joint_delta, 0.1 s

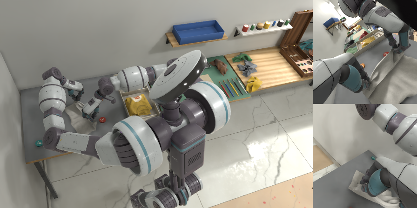R joints 80 25 -89 99 75 -48 -18, 566 154 95, 1 1 -100, 2 100 1, 0, tips 19 49 153, 32 63 155, 6 62 153. L joints 66 27 -44 66 85 -89 -81, 757 161 98, -1 1 -100, 24 97 0, 0, tips 22 -46 154, 31 -63 155, 6 -60 154. Torso joints 523. Base. Camera -381 511 1531, 45 -42 -78, -58 -81 10

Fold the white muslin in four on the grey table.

R494515499509500503493501t507531487i496479490m501492496 L492492500513490519523500t504465485i497524489m501509495 B500500500
